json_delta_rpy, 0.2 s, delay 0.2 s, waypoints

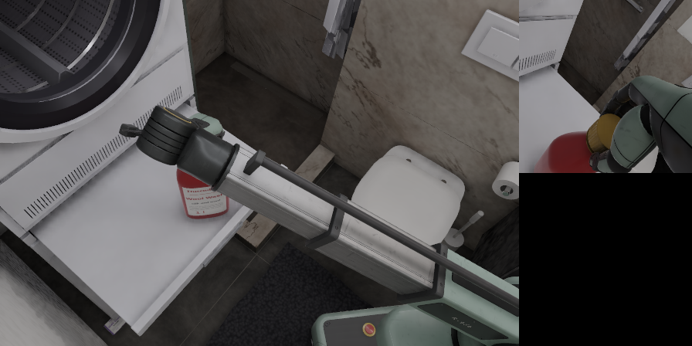R 447 592 246, 1 3 -100, 87 -49 -1, 43, tips 14 18 124, 22 76 125, 3 77 125, -12 69 122. Camera -44 553 951, 52 -10 -85, -12 -99 4

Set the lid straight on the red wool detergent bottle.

{"arm": {"position": {"x": -1.6, "y": 0.4, "z": -0.4}, "rotation": {"roll": 0.1, "pitch": 0.4, "yaw": 21.4}, "grip": 0.67, "thumb": {"thumb_x": 1.1, "thumb_y": -11.1, "thumb_z": 0.0}, "index": {"index_x": -1.0, "index_y": 10.4, "index_z": 0.0}, "middle": {"middle_x": 0.6, "middle_y": 11.4, "middle_z": 0.2}, "ring": {"ring_x": 0.0, "ring_y": 15.0, "ring_z": 0.0}}}
